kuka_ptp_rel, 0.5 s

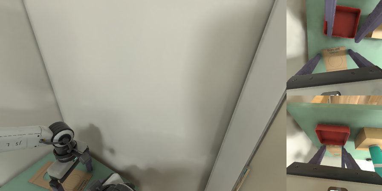R joints 16 -4 -48 107 3 -75 9, 445 134 58, 52 49 -70, -68 73 0, 69. L joints 96 29 -123 83 -81 61 -66, 514 183 14, 1 0 -100, -90 45 -1, 122. Torso joints 373. Base. Camera 160 -15 571, 87 -15 -46, -16 -99 0

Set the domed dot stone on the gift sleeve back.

L: PTP_REL {A1 4.35, A2 4.68, A3 0.42, A4 -2.85, A5 4.39, A6 4.40, A7 -9.07}
